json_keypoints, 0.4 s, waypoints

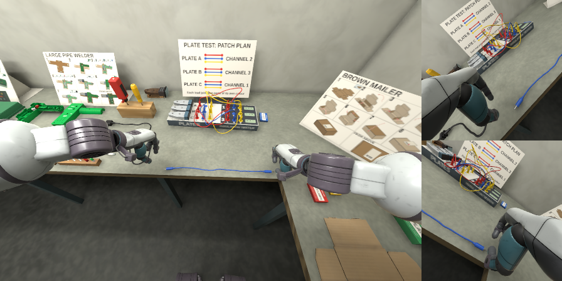R 518 -259 827, 6 -3 -100, 100 1 6, 11, tips 24 36 133, 26 81 135, 9 54 93. L 534 261 862, -2 1 -100, -97 26 2, 14, tips 21 -34 153, 23 -82 155, 8 -55 93. Base. Camera 221 3 1352, 63 3 -78, 4 -100 0
{"right": {"points": [510.4, -256.1, 946.8, 502.4, -259.3, 826.1, 533.5, -259.0, 828.1], "thumb": [24.2, 35.8, 133.2], "index": [26.0, 80.5, 135.1], "middle": [8.6, 54.1, 93.3]}, "left": {"points": [535.7, 259.1, 981.5, 517.1, 265.1, 861.9, 550.1, 256.3, 861.2], "thumb": [21.4, -33.9, 153.3], "index": [22.8, -82.3, 155.1], "middle": [8.2, -54.6, 92.7]}, "base": [0.0, 0.0, 0.000]}

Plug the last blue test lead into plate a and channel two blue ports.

{"right": {"points": [506.1, -255.7, 944.8, 497.3, -259.8, 824.2, 527.9, -259.6, 825.9], "thumb": [24.0, 36.4, 133.3], "index": [26.0, 81.0, 135.0], "middle": [8.6, 54.2, 93.7]}, "left": {"points": [529.9, 258.7, 978.0, 510.2, 266.2, 858.6, 543.8, 257.1, 857.6], "thumb": [20.7, -33.2, 153.3], "index": [22.5, -82.7, 155.0], "middle": [8.3, -54.5, 92.3]}, "base": [0.1, 0.0, 0.000]}
